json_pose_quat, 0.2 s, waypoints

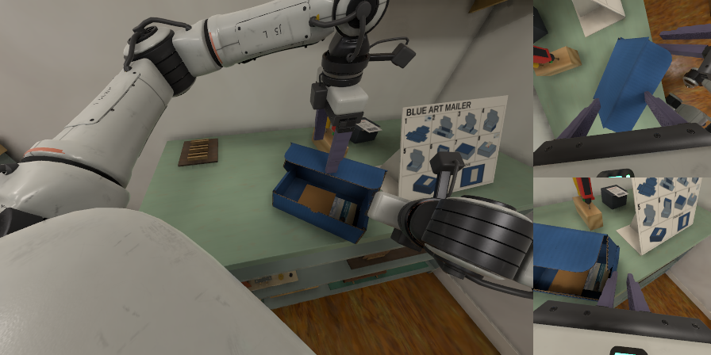R 509 -6 119, 69 15 -71, 19 -98 -3, 22. L 505 172 217, 19 3 -98, -72 -68 -16, 103. Base. Head 39 42. Camera 134 53 460, 57 46 -68, 63 -78 0
{"right": {"position": [0.509, -0.006, 0.119], "rotation": [0.050, -0.920, -0.082, -0.380], "gripper": 0.022}, "left": {"position": [0.505, 0.172, 0.217], "rotation": [0.051, -0.912, 0.400, -0.080], "gripper": 0.103}, "base": [0.000, 0.000, 0.000], "head": [0.682, 0.742]}

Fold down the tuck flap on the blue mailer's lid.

{"right": {"position": [0.542, -0.028, 0.127], "rotation": [0.105, -0.933, -0.127, -0.319], "gripper": 0.030}, "left": {"position": [0.497, 0.169, 0.206], "rotation": [0.052, -0.911, 0.400, -0.080], "gripper": 0.104}, "head": [0.674, 0.742]}
